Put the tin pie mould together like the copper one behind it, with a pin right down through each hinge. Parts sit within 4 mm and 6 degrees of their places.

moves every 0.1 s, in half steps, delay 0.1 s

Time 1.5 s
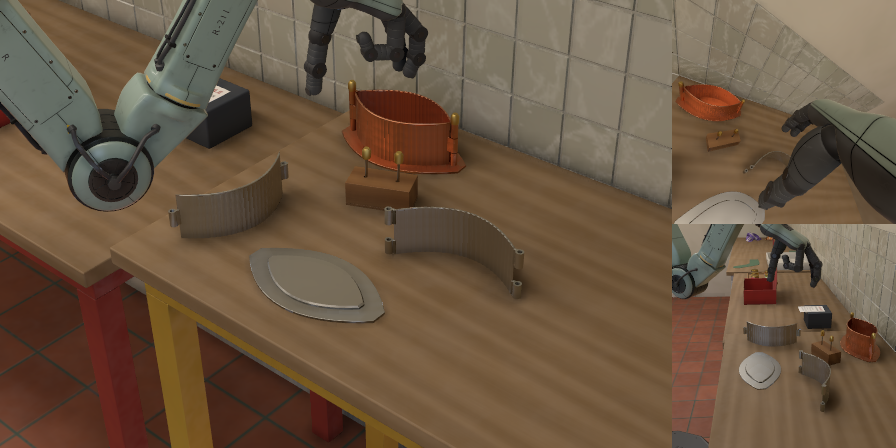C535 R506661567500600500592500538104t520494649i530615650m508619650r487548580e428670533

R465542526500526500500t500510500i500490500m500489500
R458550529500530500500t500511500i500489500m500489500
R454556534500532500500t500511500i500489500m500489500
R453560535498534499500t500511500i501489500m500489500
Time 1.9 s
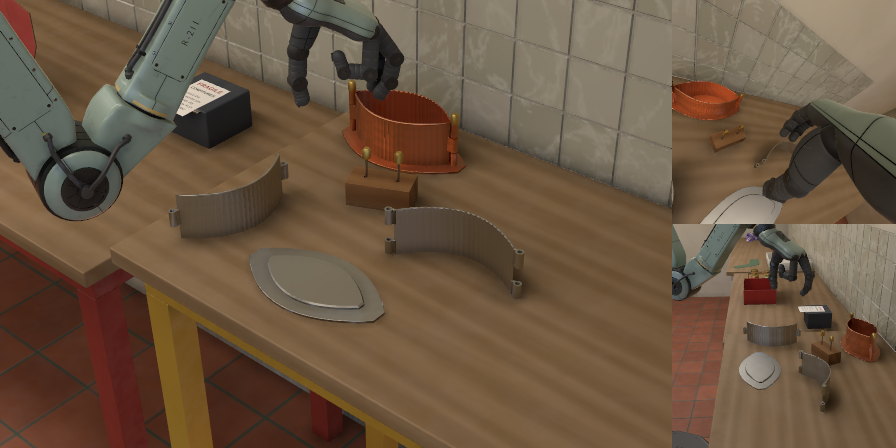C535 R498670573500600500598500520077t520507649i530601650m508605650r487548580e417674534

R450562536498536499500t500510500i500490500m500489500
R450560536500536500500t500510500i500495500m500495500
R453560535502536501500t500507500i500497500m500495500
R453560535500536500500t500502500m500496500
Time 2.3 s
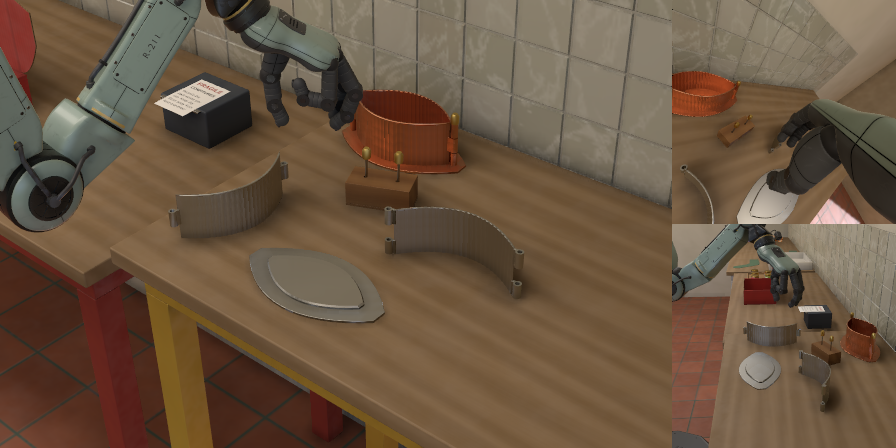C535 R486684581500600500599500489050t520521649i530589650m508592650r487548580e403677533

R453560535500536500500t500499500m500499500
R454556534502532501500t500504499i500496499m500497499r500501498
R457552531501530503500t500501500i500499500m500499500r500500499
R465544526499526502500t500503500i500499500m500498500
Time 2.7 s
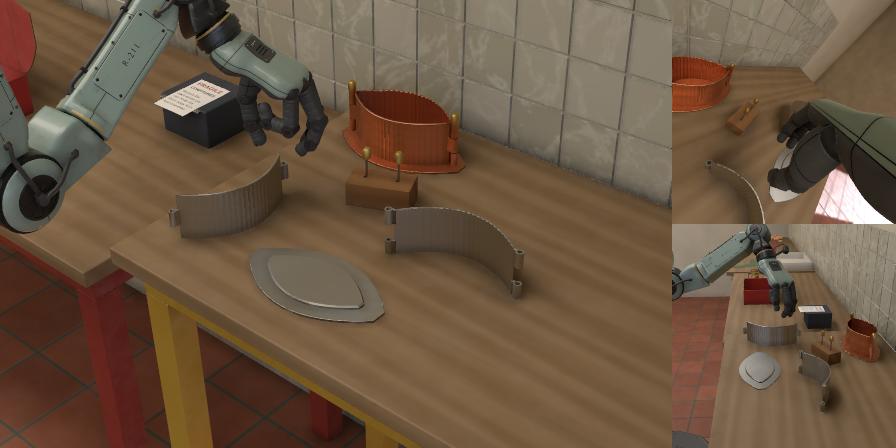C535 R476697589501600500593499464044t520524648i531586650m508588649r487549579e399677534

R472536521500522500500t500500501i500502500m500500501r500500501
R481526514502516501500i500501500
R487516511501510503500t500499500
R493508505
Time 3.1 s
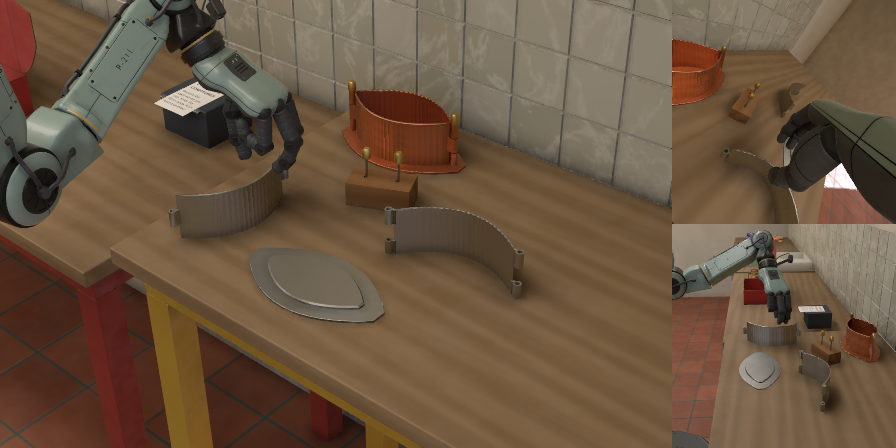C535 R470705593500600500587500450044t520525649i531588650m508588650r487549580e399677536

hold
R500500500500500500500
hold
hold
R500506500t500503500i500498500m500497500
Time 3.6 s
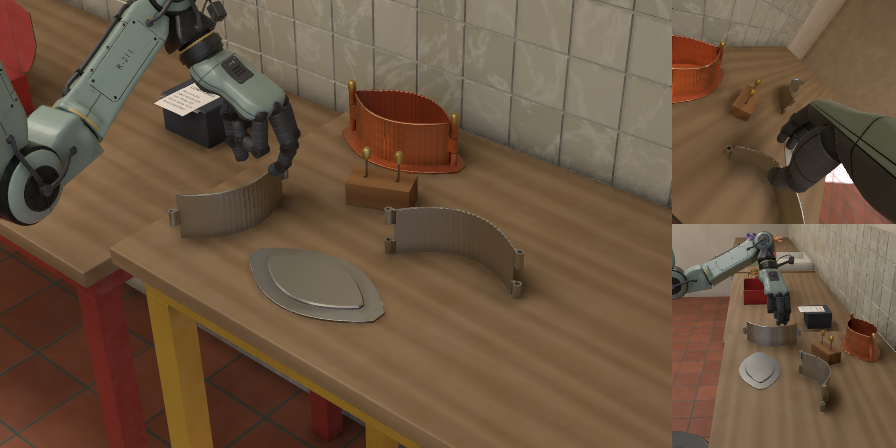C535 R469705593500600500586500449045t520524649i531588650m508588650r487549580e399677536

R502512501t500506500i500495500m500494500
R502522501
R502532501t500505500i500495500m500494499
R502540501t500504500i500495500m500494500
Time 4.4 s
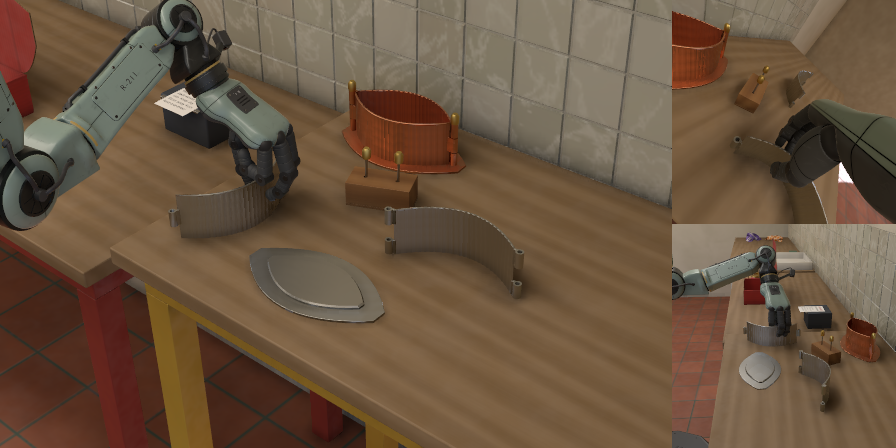C535 R470719594500600500586500449022t520535649i531576650m508574650r487549580e397677534

R500516500t499505500i500495500m500495500
R500506500t500505500i500495500m500494500
Rt500505500i500495500m500494500
Rt500505500i500495500m500494500
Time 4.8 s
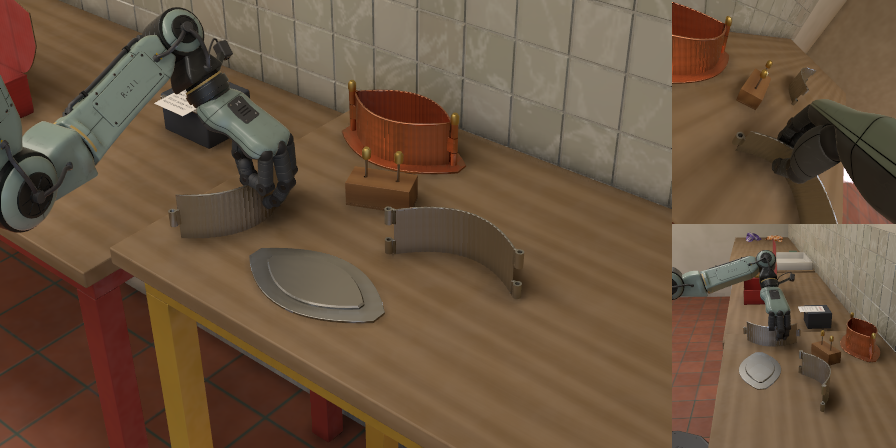C535 R470721594500600500586500449010t519540649i531571650m508568650r487549580e397678534

R500500500t500505500i500495500m500495500
Rt500505500i500494500
Rt500505500i500495500
Rt500505498i499498499m500497498
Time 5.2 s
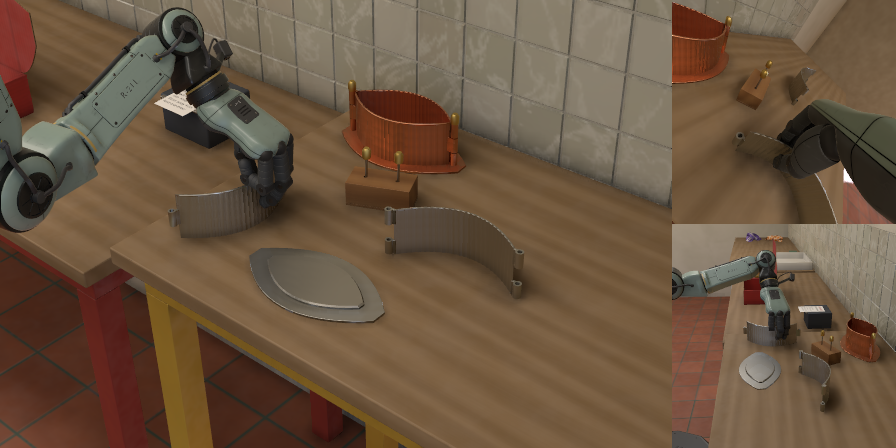C535 R470721594500600500586500449000t520545649i531564650m508563651r487549580e397678534

Rt501513495i498496497m500493496r500500497
Rt502520492i498492496m499490494r500500496
Rt502520492m499489494
Rt502520492i498491496r500500497
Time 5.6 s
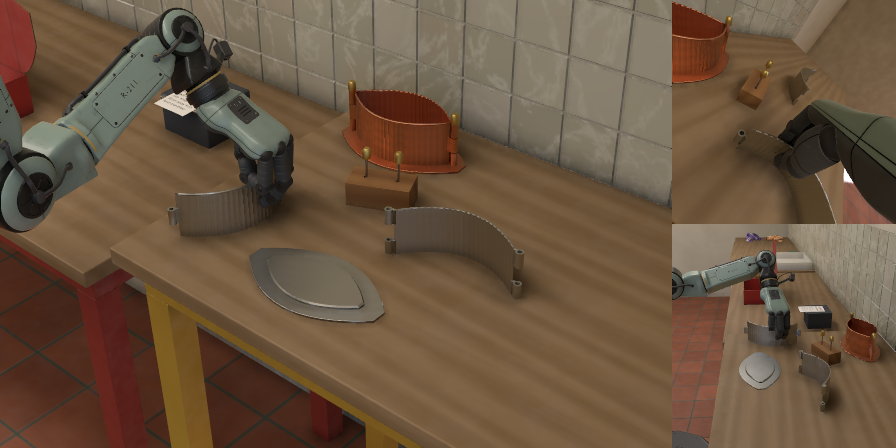C535 R470721594500600500586500449000t520547648i531564649m508562650r487549576e397678533

Rr500500497
Rr500500497
Ri498491497r500500497
R500498500r500501497
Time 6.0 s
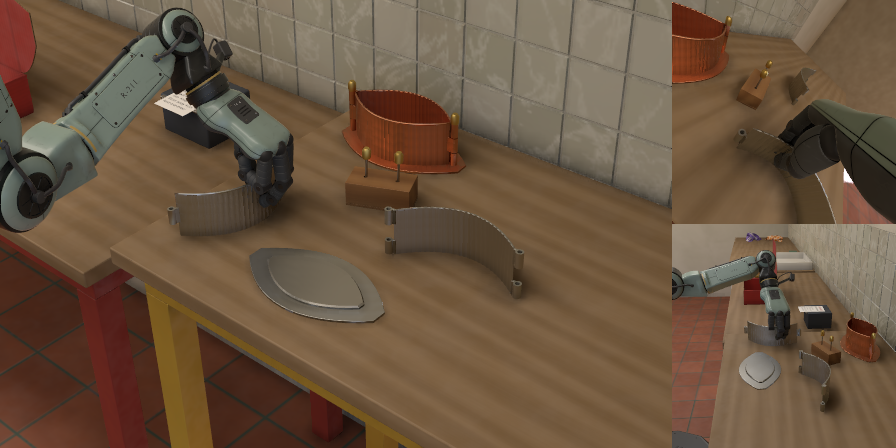C535 R470721594500600500586500449000t520548648i530564649m508562650r487549573e397678533

R500494500
R500488500r500501497
R500478500
R500470500
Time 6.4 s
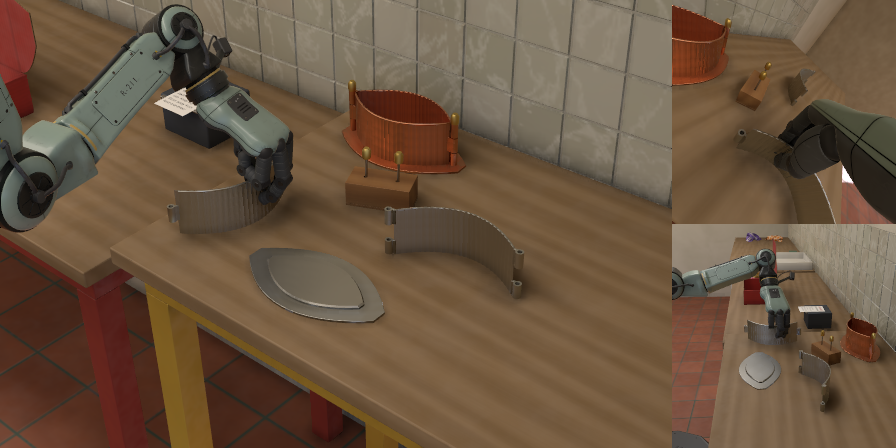C535 R470719594500600500586500449000t520547648i530564650m508562650r487550570e397678534

R500466500r500501498
R500468500
R500476500
R500484500
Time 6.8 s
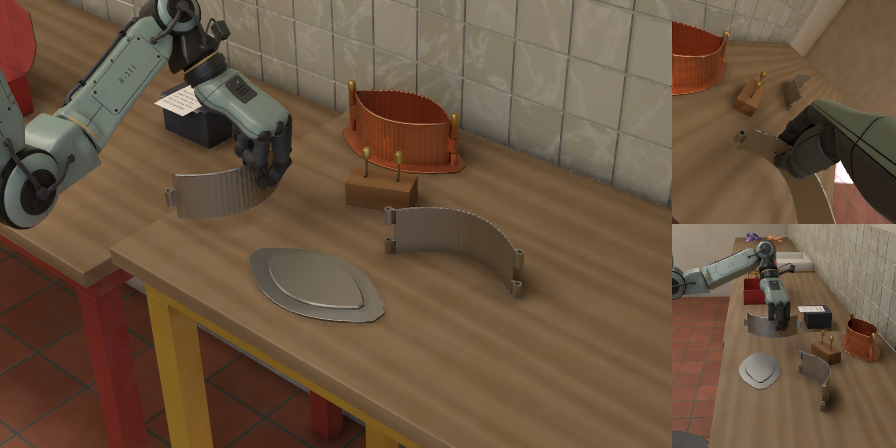C535 R470712594500600500586500449000t520547648i530564650m508562650r487551567e398677535

R500492500
hold
hold
R503494495500498500500
R507490492500494500500
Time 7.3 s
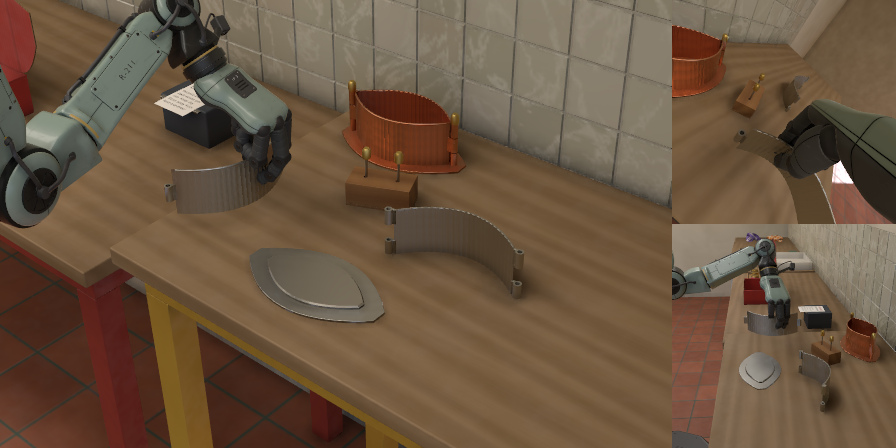C535 R470711594500600500586500449000t520547648i530564650m508562650r487551567e398677535

R511484485500488500500
R514480478500484500500
R519478474500478500500
R522478473500472500500
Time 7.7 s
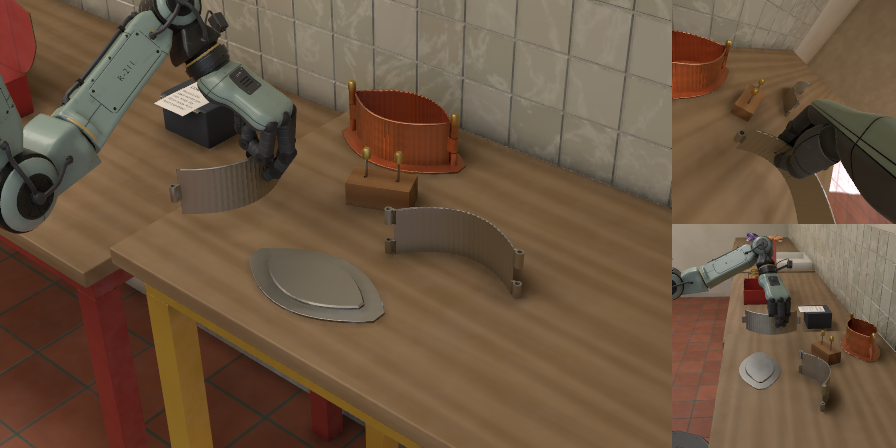C535 R472708591500600500590500456000t520547648i530564650m508562650r487551567e397678533

R519482474500468500500
R519488474500466500500
R517496477500466500500
R515502481500464500500
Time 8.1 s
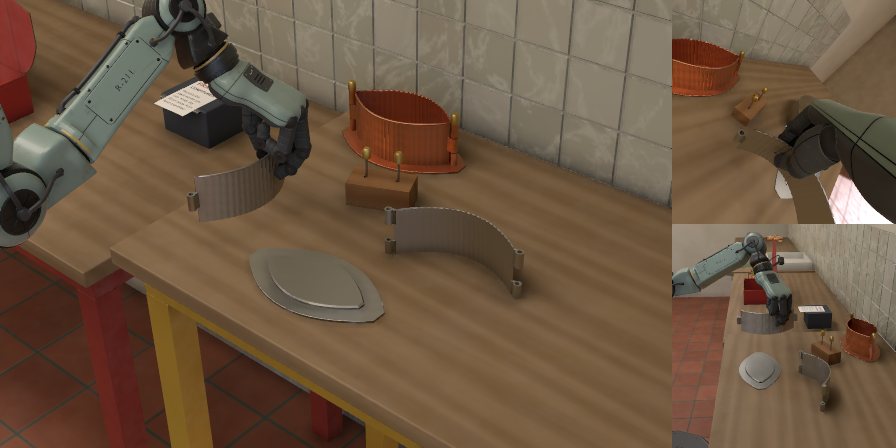C535 R477704585500600500598500482000t520547648i530564650m508562650r487551567e394679525

R511508484500464500500
R511508485501466498500
R511510485499466497500t501519493i499492497r499501500
R511510485499464497500
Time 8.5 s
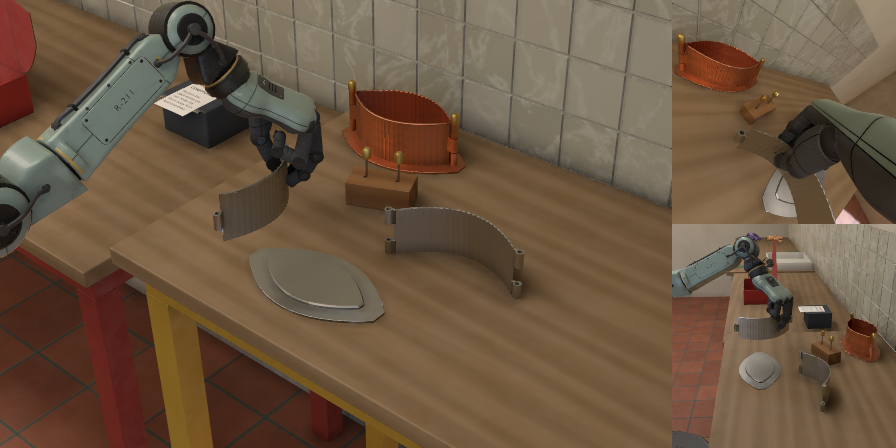C535 R480706582500600500600500506000t520547648i530564650m508562650r487551567e391679521

R511510484500464500500
R511510484500464500500
R511510485500464500500
R511510485500464500500
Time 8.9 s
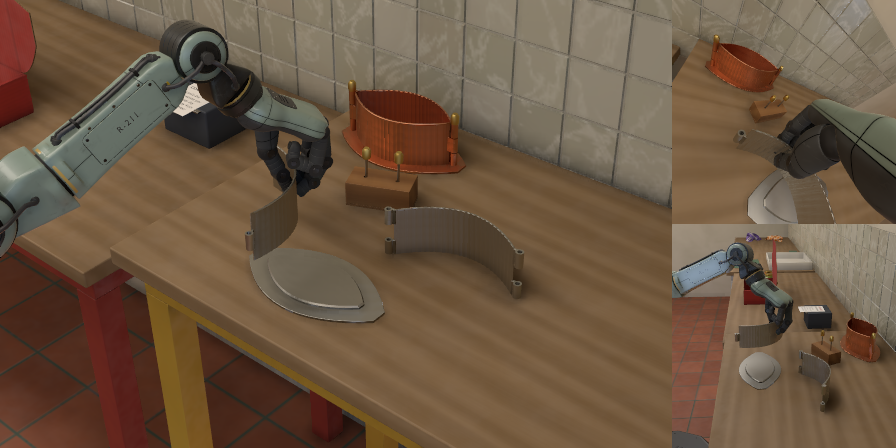C535 R483708578501600499593500537000t520547648i531563650m508562650r486552567e388679518

R511508484500466500500
R511510484500466500500
R512510486500464500500
R512510486500464500500
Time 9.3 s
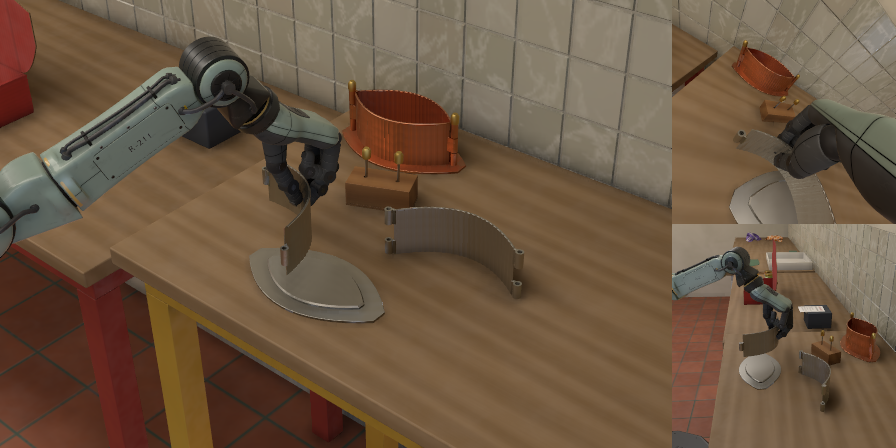C535 R485711575501600499580500560000t520547648i531563650m508562650r486552567e390679519

R511510485500464500500
R511510485498464499500
R511508484498464499500
R511508484500466500500
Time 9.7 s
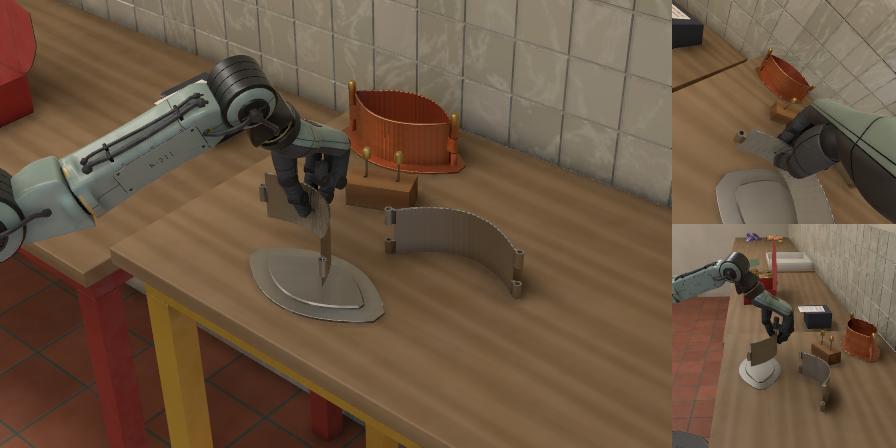C535 R488713571502600499560500580000t520547648i531563650m508562650r486552567e395679520

R511510485500468500500
R509508489500470500500
R508506490500476500500
R507504492500482500500
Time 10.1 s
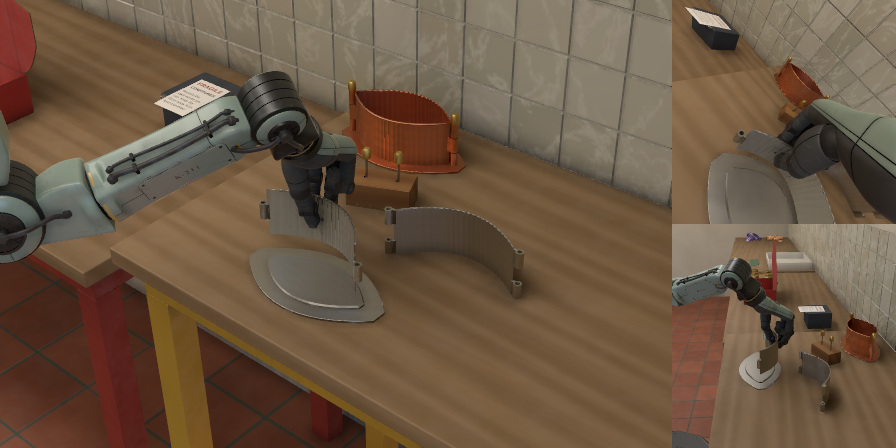C535 R490715569502600500539499592000t520547648i531563650m508562650r486552567e401678521

R503504495500488500500
R502502497500492500500
R501500498498496499500
hold
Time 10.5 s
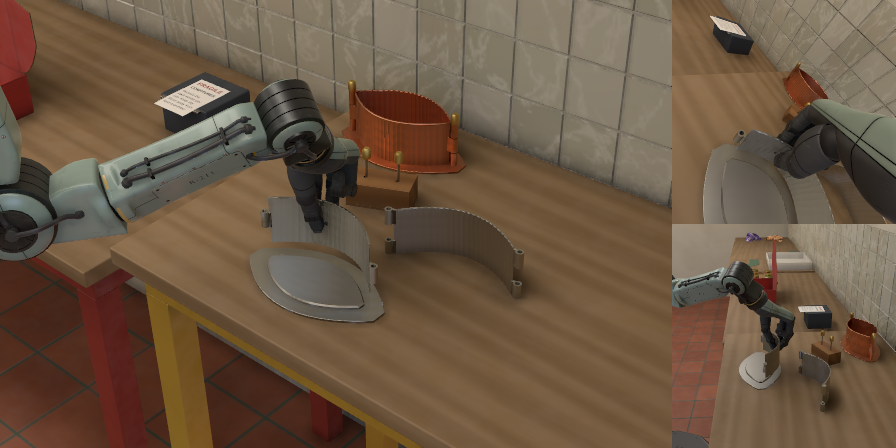C535 R491716568502600501531499595000t520547648i531563650m508562650r486552567e403678521

hold
hold
hold
R501502498
R499506497501500498500
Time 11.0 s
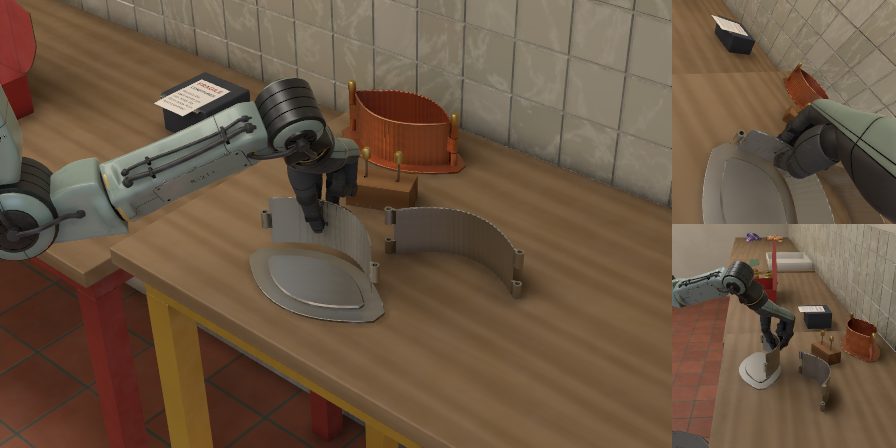C535 R491716568502600500531499595000t520547648i531563650m508562650r486552567e403678521

R498512499502500497500
R497516498502502497500
R496516495502502497500
R496514495502500497500
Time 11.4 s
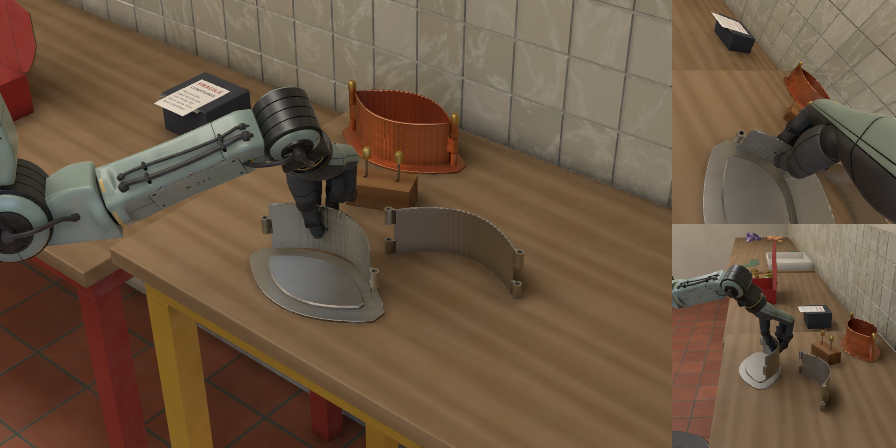C535 R491718567504600501532497595000t520547648i531563650m508562650r486552567e400678520

R494512494
R492508493
R493504492
R491504491
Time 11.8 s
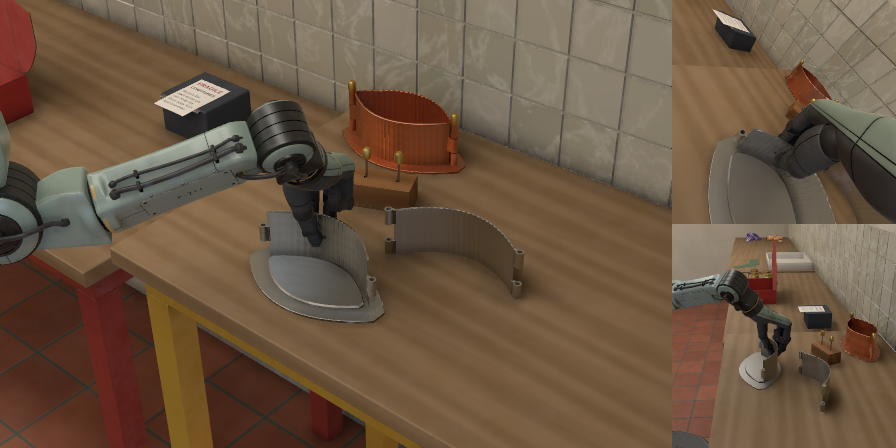C535 R489720566505600502532496595000t520547648i531563650m508562650r486552567e398679520

hold
R496504495
hold
Ri498493497m498488494
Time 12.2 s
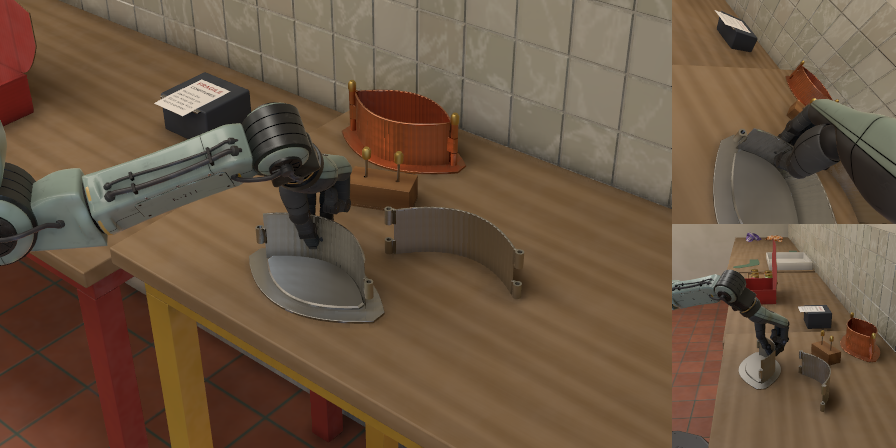C535 R489720565506600502531496595000t520548648i531563650m508562650r486552567e397679520

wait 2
Rt501510497i499497499m500494497
R499506497t501500500i501500500m501500500
Rt500499500m501501500
Rt500499500i500501500
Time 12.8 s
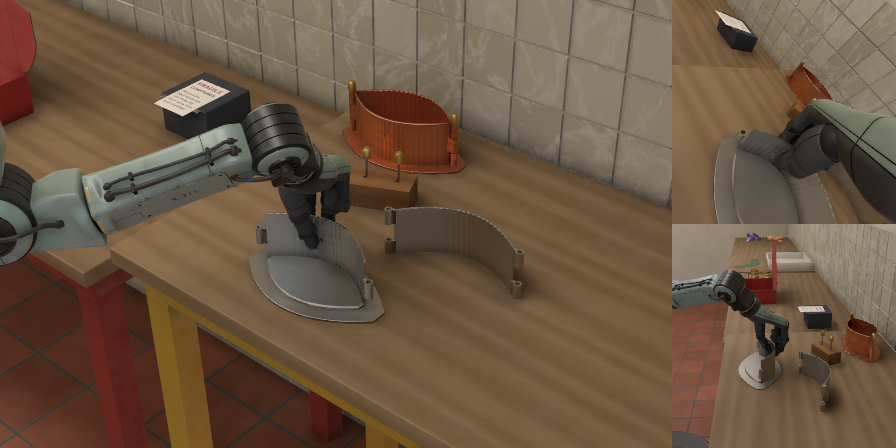C535 R489720565506600502531496595000t519547648i531565650m507564650r486552567e397679520

Rt500499500m500500499
Rt500499500i499501500m500501500
Rt500495500i500505500m500505500r500500501
Rt500491500i500509500m501512500r500498505
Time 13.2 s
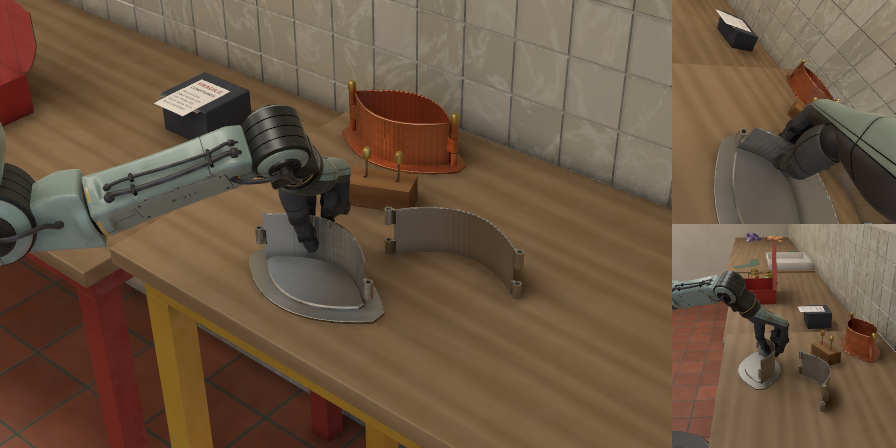C535 R488721565505600502532496595001t519545649i531566650m507565650r486552567e397679520

Rt500489500i500511500m501513500r500499506
R500498500t500488500i500511500m500512500r501499506
R500492500t500489500i500511500m500510500r501499506
R500486500t500490500i500511500m500510500r500499505
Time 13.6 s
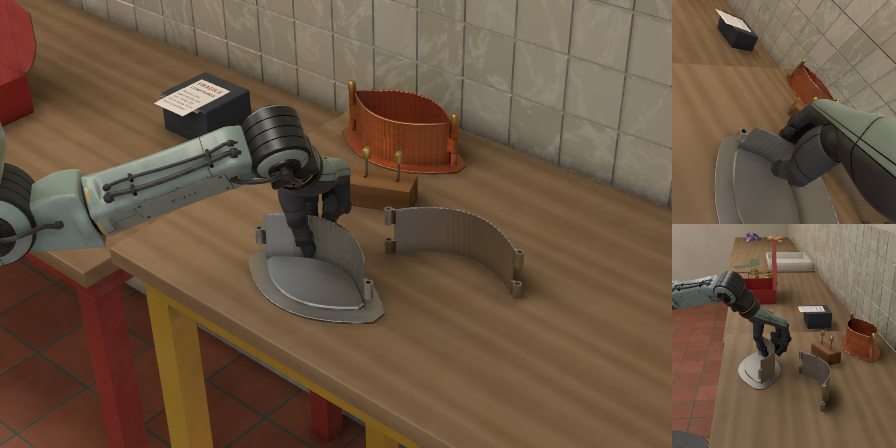C535 R488721564505600502532496595028t519532649i531579650m508580650r486550574e397679520

R500476500t500494500i500507500r500499505
R500466500r500499503
R502460501502502501500
R506456501502504501500
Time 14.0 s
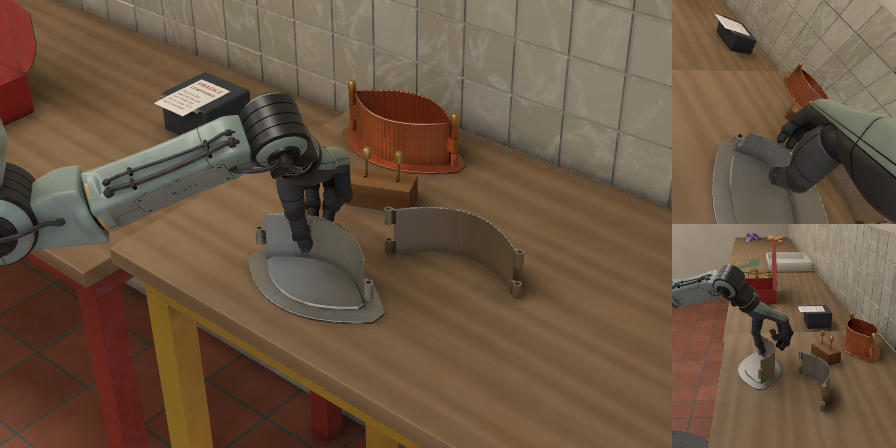C535 R488715564506600502532496595044t519525648i531588650m508588650r487549580e398679520

R513456501499508502500
R520460502499514502500
R526468503501520503500
R533480502501524503500
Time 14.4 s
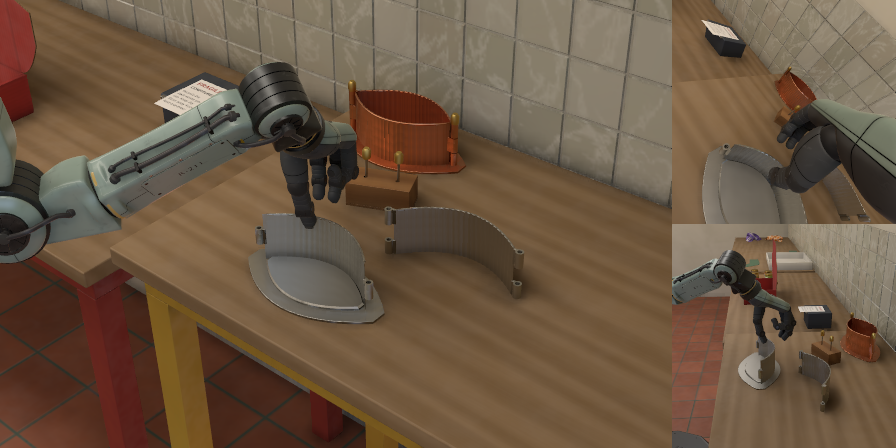C535 R491707565505600502538496592044t519525648i531588650m508588650r487548580e401678520

R537488504502530501500
R537498503502534501500
R535500503501536503500
R530500503501536503500
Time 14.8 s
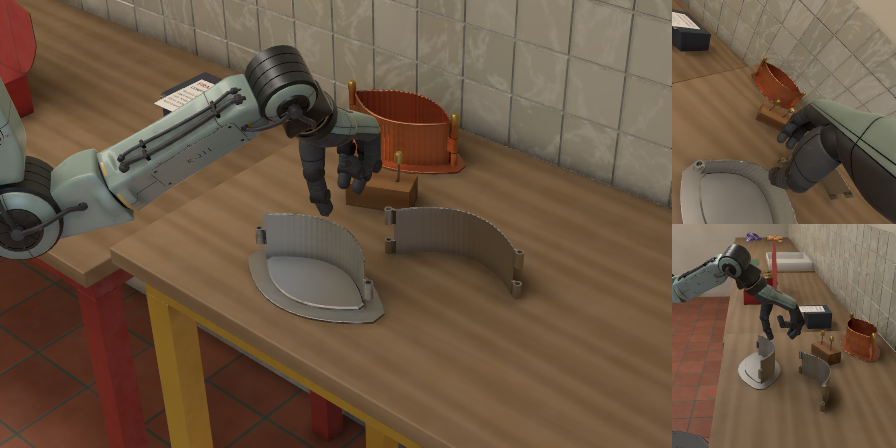C535 R499704565503600502557496582044t519525648i531588650m508588650r487548580e404678521

R526502503502536501500
R521502503502536501500
R518500501502536501500
R516500500502536501500
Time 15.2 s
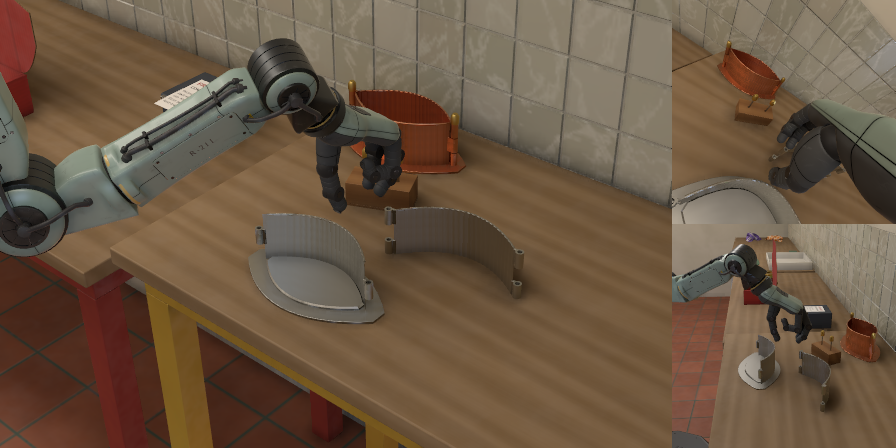C535 R504704566501600503578497563044t519525648i531588650m508588650r487548580e405678522

R513500501502536501500
R513500501502536501500
R515500502501536498500
R515500502503536499500
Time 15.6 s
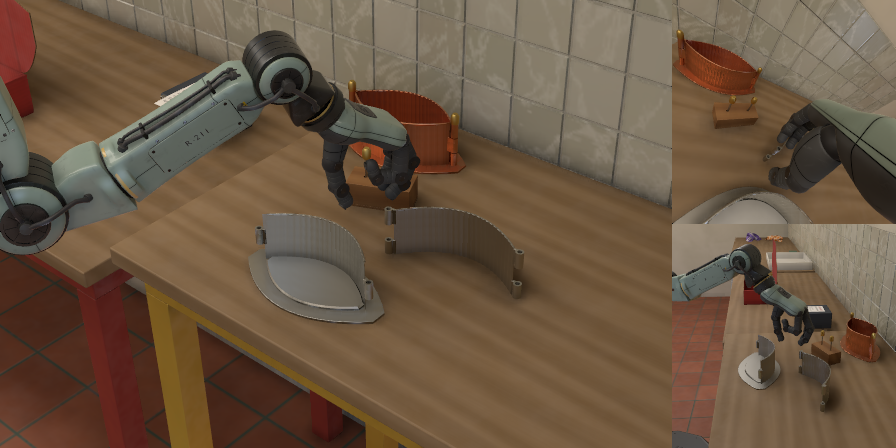C535 R508704566501600504592498539044t519525648i531588650m508588650r487548580e405678523

R513500501502536501500
R515500502502536501500
R515502502502536501500
R513502501502536501500
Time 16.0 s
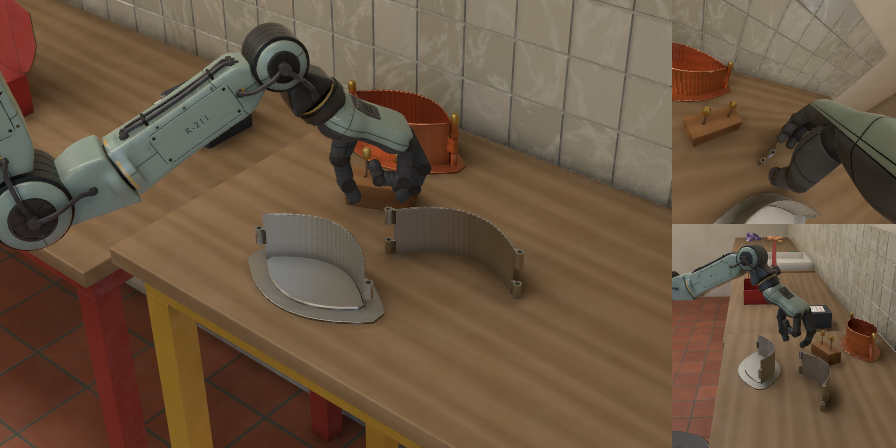C535 R511704567502600505599498512044t519525648i531588650m508588650r487548580e406677525

R515500502503536499500
R515500502503536499500
R513500501503534499500
R515500502503534499500
